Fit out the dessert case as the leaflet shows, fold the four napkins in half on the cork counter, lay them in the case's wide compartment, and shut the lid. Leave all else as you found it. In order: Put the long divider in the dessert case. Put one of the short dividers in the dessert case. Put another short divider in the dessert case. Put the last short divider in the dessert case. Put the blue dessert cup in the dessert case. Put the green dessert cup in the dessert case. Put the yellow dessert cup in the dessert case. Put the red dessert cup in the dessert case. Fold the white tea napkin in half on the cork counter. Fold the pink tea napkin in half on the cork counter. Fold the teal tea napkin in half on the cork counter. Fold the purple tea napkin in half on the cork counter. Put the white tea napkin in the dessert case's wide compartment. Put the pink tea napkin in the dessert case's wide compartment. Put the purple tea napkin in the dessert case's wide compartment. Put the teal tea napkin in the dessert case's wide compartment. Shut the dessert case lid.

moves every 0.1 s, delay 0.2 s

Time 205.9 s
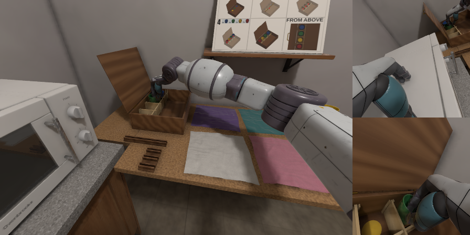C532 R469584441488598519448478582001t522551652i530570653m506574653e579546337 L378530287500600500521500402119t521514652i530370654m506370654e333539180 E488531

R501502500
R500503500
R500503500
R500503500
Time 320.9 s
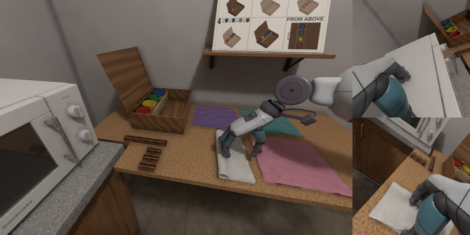C532 R560595343509600496402509518070t521514653i530604655m506604655e662518269 L378529287500600500521500402119t521514652i530370654m506370654e333538180 E488531

R529501506502501503500t500504500i500498500m500498500
R529501505502500503500t500500501i500499500
R529501505502500502500t500501500i500499500m500499500
R529501505502501502500t500498500i500499500m500498500
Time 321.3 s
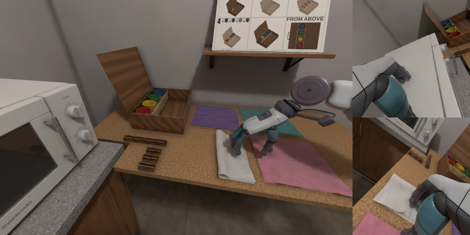C532 R570595345505600498402505519067t521516653i530603655m506603655e667530261 L378529287500600500521500402119t521514652i530370654m506370654e333538180 E488531

R528501505502501502500
R527502505502501502500m500499500
R522504503
R515505501
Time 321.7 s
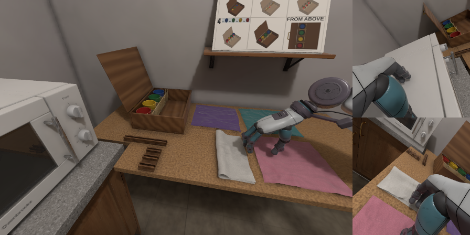C532 R582596347500600501402500520065t521516653i530601655m506601655e670543253 L378529287501600500521500402119t521514652i530370654m506370654e333538180 E488531

R509505499
R505505499500500500500
R503503499
hold
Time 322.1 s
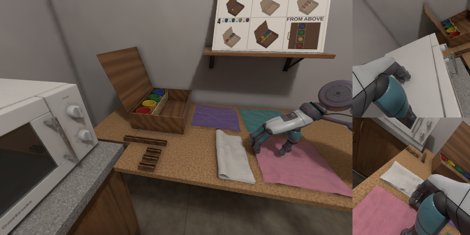C532 R589598348499600502402499521065t521515653i530601655m506601655e671550249 L378529287500600500521500402119t521514652i530370654m506370654e333538180 E488531

hold
hold
R500501500
R500502500
R501504500
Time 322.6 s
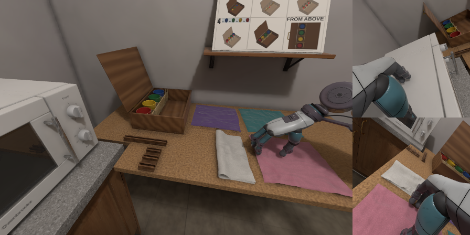C532 R590598348499600502402499521065t521515653i530601655m506601655e671551248 L378529287500600500521500402119t521514652i530370654m506370654e333538180 E488531

R501504500
R501504500
R501504499
R501504499
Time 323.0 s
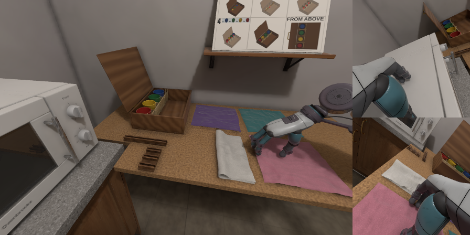C532 R590600348499600502402499521065t521515653i530601655m506601655e671552248 L378529287500600500521500402119t521514652i530370654m506370654e333538180 E488531

R500503500
R500502500
hold
hold
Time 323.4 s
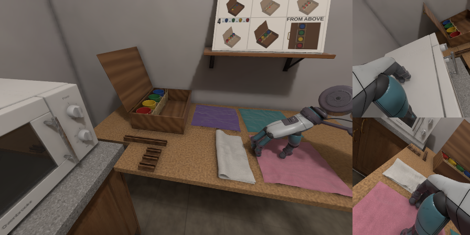C532 R590601348499600502402499521065t521515653i530601655m506601655e671552248 L378529287500600500521500402119t521514652i530370654m506370654e333538180 E488531

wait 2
R500502500
R500503500
R500504500
R500503500
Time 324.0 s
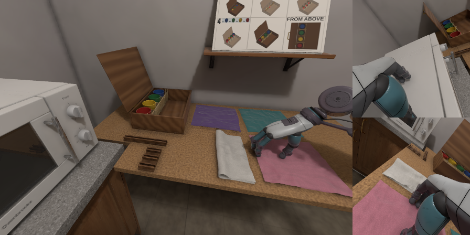C532 R590602348499600502402499521065t521515653i530601655m506601655e671553248 L378529287500600500521500402119t521514652i530370654m506370654e333538180 E488531

R500503500
R500504500
hold
hold
Ri500500499
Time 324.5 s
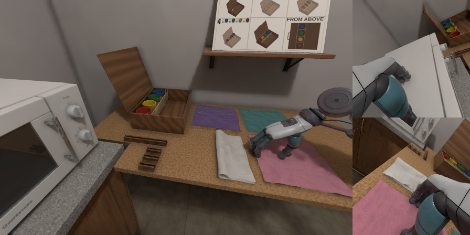C532 R590602348499600502402499521066t521515653i530601655m506601655e671553248 L378529287500600500521500402119t521514652i530370654m506370654e333538180 E488531

hold
Rt501501500
hold
Ri500500501
hold
Rt500504500i500496500m500496500
Rt500507500i500493500m500493500
Rt500511500i500489500m500490500
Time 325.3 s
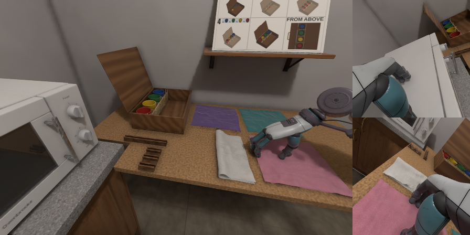C532 R590602348500600502402499521066t521515653i530601654m506601655e671552248 L378529287500600500521500402119t521514652i530370654m506370654e333538180 E488531

R500503501t500512500i500488500m500489500
Rt500512500i500488500m500495500
Rt500511500i500494500m500495500
R500504500501500500500i500494500m500496500
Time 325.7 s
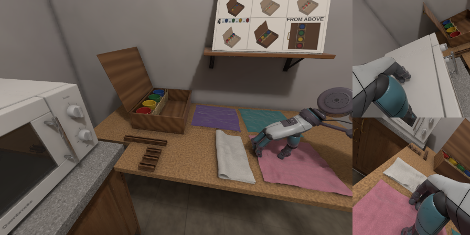C532 R590602348499600502402499521056t521518653i530596655m506593655e671552248 L378529287500600500521500402119t521514652i530370654m506370654e333538180 E488531

R500504500t501503499i500496499m500497499
Rt501507498i500492498m500496499
Ri500492499
hold
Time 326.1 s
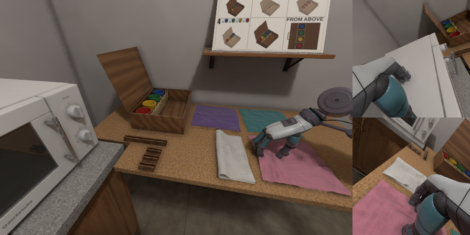C532 R590602348500600503402499521042t521525654i530589655m506585654e671553248 L378529287500600500521500402119t521514652i530370654m506370654e333538180 E488531

Rm500499500
Rm500499500
Rt500502500
Ri500498499m500499500
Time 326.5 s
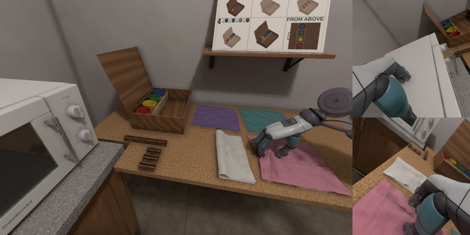C532 R590602348500600503402499521033t522529652i530582654m506583654e671553248 L378529287500600500521500402119t521514652i530370654m506370654e333538180 E488531

Rm500498500
Rt500502500i500497500
hold
hold
hold
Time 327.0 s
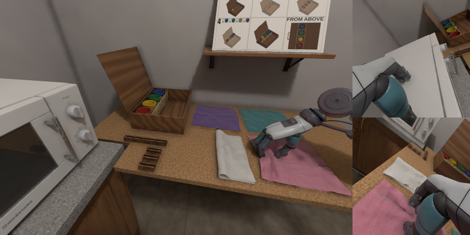C532 R590602348499600503402499521028t522532652i530580654m506580654e671553248 L378529287500600500521500402119t521514652i530370654m506370654e333538180 E488531

Rt500500501
R500501500t500503500i500498500m500498500
Rt500506499i500495499m500497500
R501502500t500508499i500494499m500496500
Rt500507499i500495499m500497500
Rt500506499i500496500m500497500
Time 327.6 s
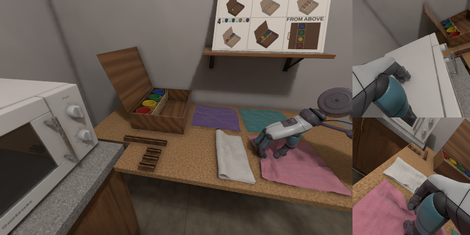C532 R590602348499600503402499521022t522535652i530577654m506578654e671553248 L378529287500600500521500402119t521514652i530370654m506370654e333538180 E488531

Rt500506499i500496500m500497500
Rt500505499m500497500
Rt500504499i500496499m500497499
Rt500504499m500497499
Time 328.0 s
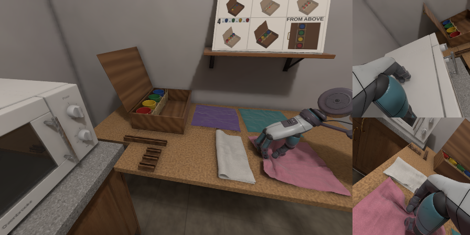C532 R590603348499600503402499521011t522541651i530572653m506574654e671553248 L378529287500600500521500402119t521514652i530370654m506370654e333538180 E488531

Ri500497499
Rm500498500
Ri500497499
Rt500502500m500498500
Ri500498500
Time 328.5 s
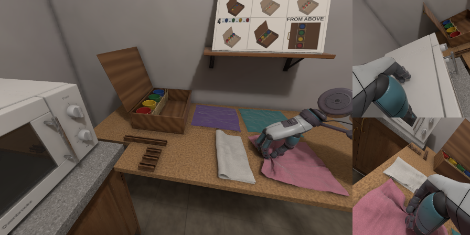C532 R590603348499600503402499521004t522545650i530570653m506571653e671553247 L378529287500600500521500402119t521514652i530370654m506370654e333538180 E488531

hold
Rt500502500i500498500m500498500
hold
Rt500502500i500497500m500498500
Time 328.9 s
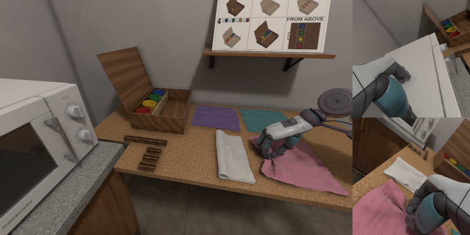C532 R590603348499600503402499521001t522547651i530567653m506569653e671553247 L378529287500600500521500402119t521514652i530370654m506370654e333538180 E488531

Rt500502500m500498500
Rt500503500
Ri500496499m500498500
Rt500504499m500497500
Ri500495499
Rt500504499
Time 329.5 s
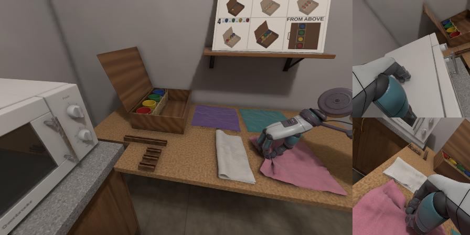C532 R590603348499600503402499521000t522548651i530566653m506566654e671553248 L378529287500600500521500402119t521514652i530370654m506370654e333538180 E488531

Rm500498499
Rt500505499i499495498m500498499
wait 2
Rm500498500
Rt501507498i500493498m500497499
R501500500t501508498
R501497500t501509497i500492497m501497498
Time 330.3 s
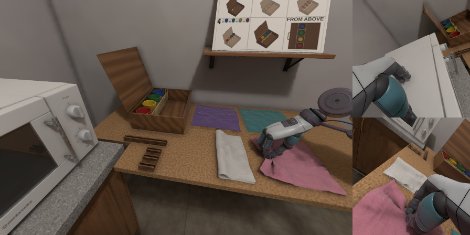C532 R590602348499600503402499521000t522549652i529565654m506565653e671553248 L378529287500600500521500402119t521514652i530370654m506370654e333538180 E488531

R501495500499500500500i500492497m501497499
R501493500
R502491500500500501500m500497499
R503489500
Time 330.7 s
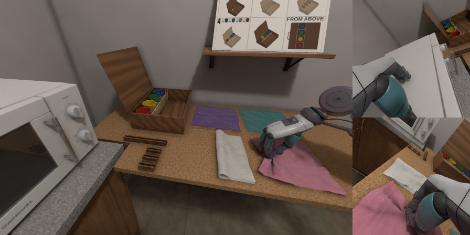C532 R591601347499600502402499521000t522550651i530563653m506563653e671553248 L378529287500600500521500402119t521514652i530370654m506370654e333538180 E488531

R504487499501500502500
R505486499501500503500
R505486499501500503500
R506486499501500503500
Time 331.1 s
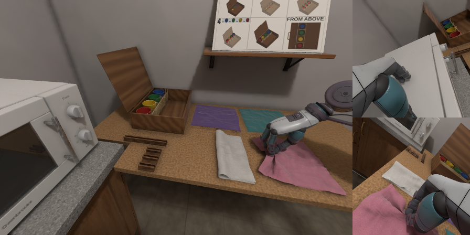C532 R592597347498600503402497520000t522550651i530563653m506563653e671555247 L378529287500600500521500402119t521514652i530370654m506370654e333538180 E488531

R506485499501500503500
R508485498501500504500
R511484497501500504500
R514485497501500505500
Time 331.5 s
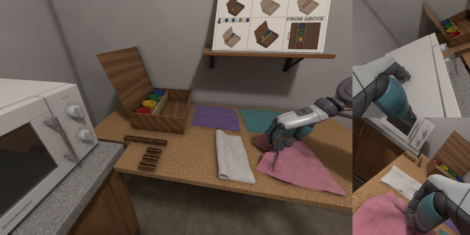C532 R594590347492600505402492520000t522550651i530563653m506563653e671559245 L378529287500600500521500402119t521514652i530370654m506370654e333538180 E488531

R516486496501500505500
R518488496501500505500
R520491496502500504500
R521494495502500504500e498516490
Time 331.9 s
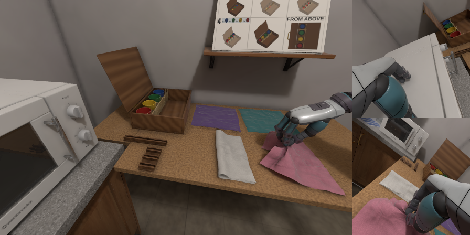C532 R599584346485599507403484520000t522550651i530563653m506563653e671566242 L378529287500600500521500402119t521514652i530370654m506370654e333538180 E488531

R522498495501500504500
R522503495500501504500
R521508496500500503500
R520511496501500502500
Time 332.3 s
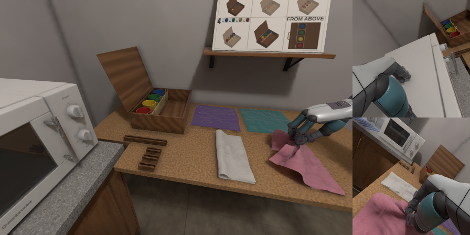C532 R608582344479597509405478520000t522550651i530563653m506563653e670573238 L378529287500600500521500402119t521514652i530370654m506370654e333538180 E488531

R518513496
R516514497500500501500
R512515498
R508517498
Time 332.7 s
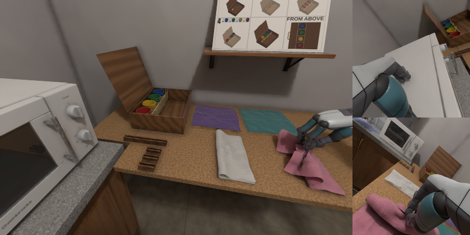C532 R616586342476597510405475520000t522550651i530563653m506563653e668580234 L378529287500600500521500402119t521514652i530370654m506370654e333538180 E488531

R507518499
R507517499e499504493
R506514499
R504510499
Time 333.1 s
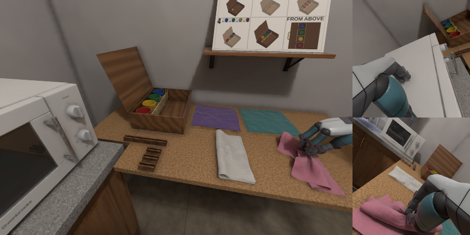C532 R619592342475596510406474520000t521550651i530563653m506563653e667584232 L378529287500600500521500402119t521514652i530370654m506370654e333538180 E488531

R502506499
hold
hold
hold
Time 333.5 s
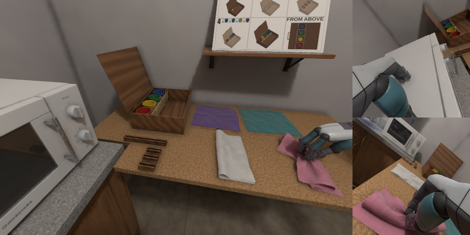C532 R621597341475596510406474520000t521550651i530563653m506563653e667585230 L378529287500600500521500402119t521514652i530370654m506370654e333538180 E488531

Rt501506498i500496498m500500499
R500499500t500497500i500505500m500508501
R500498500t500488502i500516502m500514501
R500497500t500485502i500517501m500515501
Ri500512501m500511501
R500498500
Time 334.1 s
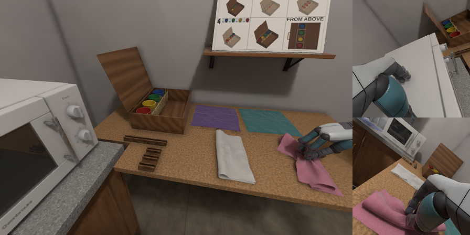C532 R621597341476596510405474520002t521547652i530569654m506570654e667585230 L378529287500600500521500402119t521514652i530370654m506370654e333538180 E488531

R500498500
R500497500
R499496500500500498500t500496500i500503500m500504500
R499495501500500497500t500493500i500507500m500507500
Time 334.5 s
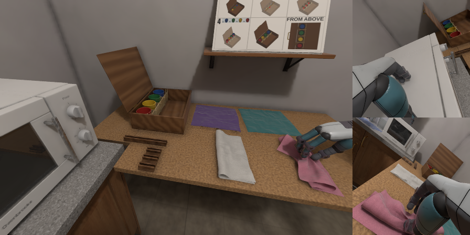C532 R621596341476596510405474520025t521536653i530581655m506580655e667585230 L378529287500600500521500402119t521514652i530370654m506370654e333538180 E488531

R498492501499500494500t500490500i500510500m500510500
R497490501498500493500t500489500i500511500m500511500
R496488500497500491500t500489500i500511500m500511500
R497488500497500491500t500492500
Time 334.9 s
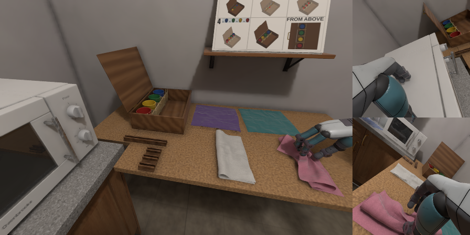C532 R621594341480598509404478520038t521529653i530587655m506587655e668582232 L378529287500600500521500402119t521514652i530370654m506370654e333538180 E488531

R497488501498500491500
R497489501498501491500
R497490501498500492500
R497492500499500494500
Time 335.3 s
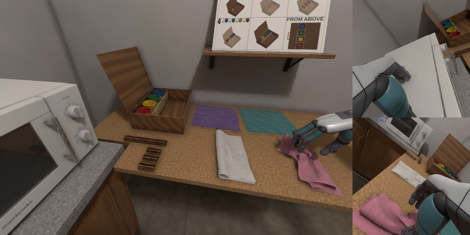C532 R620589341492600506403491521059t521519653i530598655m506598655e670575235 L378529287500600500521500402119t521514652i530370654m506370654e333538180 E488531

R499495500499500497500
R500499500
hold
hold
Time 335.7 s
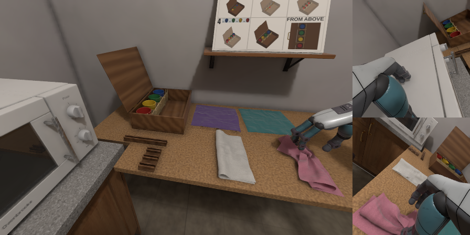C532 R619586341501600504402500521059t521518653i530598655m506598655e671569238 L378529287500600500521500402119t521514652i530370654m506370654e333538180 E488531

hold
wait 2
R499500501
R498500501
R497500501500501499500
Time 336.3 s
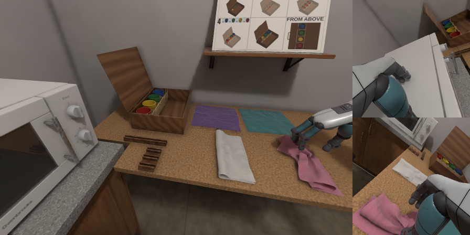C532 R619586342501600504402500521059t521518653i530598655m506598655e671569238 L378529287500600500521500402119t521514652i530370654m506370654e333538180 E488531

R496500502
R495500503499501499500
R495500503499501499500e499499507
R494499503499502499500e499500506
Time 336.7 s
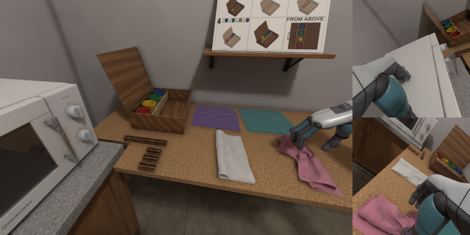C532 R618586342502600504402501522059t521518653i530598655m506598655e671568238 L378529287500600500521500402119t521514652i530370654m506370654e333538180 E488531

R493500504499502499500e499500506
R492499504499502498500e499497508
R491500504499502498500e499498508
R490499505499503498500e499497508
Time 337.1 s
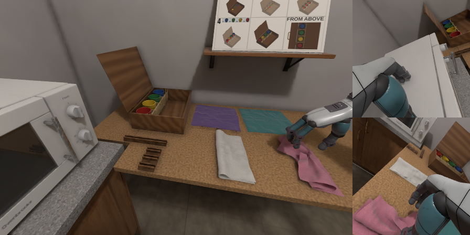C532 R616586343503600502403503524059t521518653i530598655m506598655e671567241 L378529287500600500521500402119t521514652i530370654m506370654e333538180 E488531

R490500505499503498500e499496508
R490499505499503498500e499495509
R490499505499503498500e499495509
R490498505499504497500e499495509
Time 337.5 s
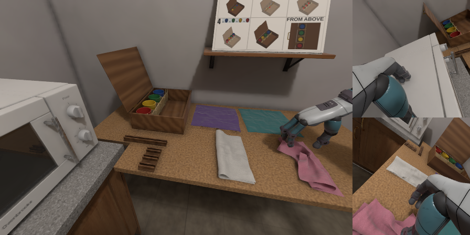C532 R613586345506600500404506527059t521518653i530598655m506598655e670566244 L378529287500600500521500402119t521514652i530370654m506370654e333538180 E488531

R489498505499504497500e499494509
R489499505499505497500e499494509
R489498505499505497500e499493509
R490498505499505497500e499492509
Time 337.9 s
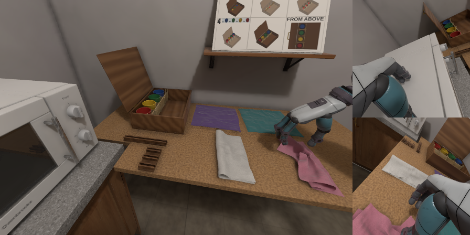C532 R608585347511599497406511532060t521518653i530598655m506598655e670563248 L378529287500600500521500402119t521514652i530370654m506370654e333538180 E488531

R490497505499506497500e499493508
R491498505500506496500e499491508
R491497504500506496500e499490508
R492497504500507496500e499491507
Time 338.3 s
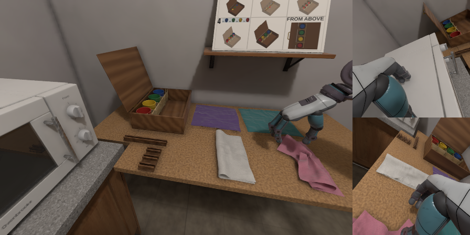C532 R604584349515599495409516538060t521518653i530598655m506598655e670559251 L378529287500600500521500402119t521514652i530370654m506370654e333538180 E488531

R493496504500508497500e499491506
R494497504501508497500e499490505
R495498504501508497500e500489503
R496497503501508496500e500489503
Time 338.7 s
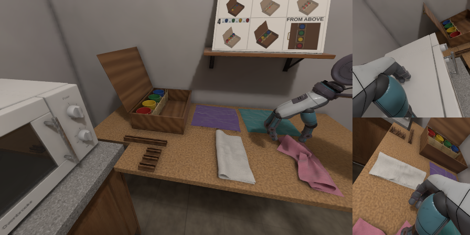C532 R601583351521598492415522547060t521518653i530598655m506598655e669555254 L378529287500600500521500402119t521514652i530370654m506370654e333538180 E488531

R497496503501509496500e500487503
R498496503502509497500e501488500
R499496502502509497500e501487499
R500497501502510497500e501485499
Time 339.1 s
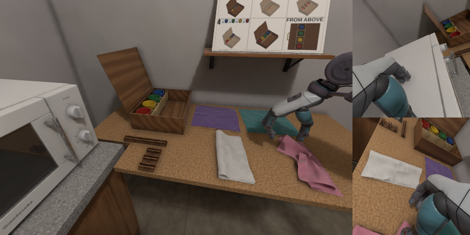C532 R599582352525596490422526557060t521518653i530598655m506598655e669550255 L378529287500600500521500402119t521514652i530370654m506370654e333538180 E488531

R502496502502510497500
R504498501502510497500
R505498500503510498500
R505498500503511498500e503479491
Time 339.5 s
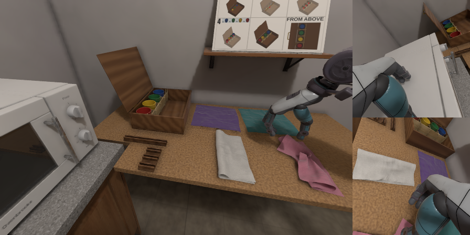C532 R600580353528595489432527568060t521518653i530598655m506598655e670545255 L378529287500600500521500402119t521514652i530370654m506370654e333538180 E488531

R506497499503511498500e502487492 Le500500501
R506498499503511499500e502492492 Le500501501
R509498499504512499500e504489488
R510498498504512499500e503490488
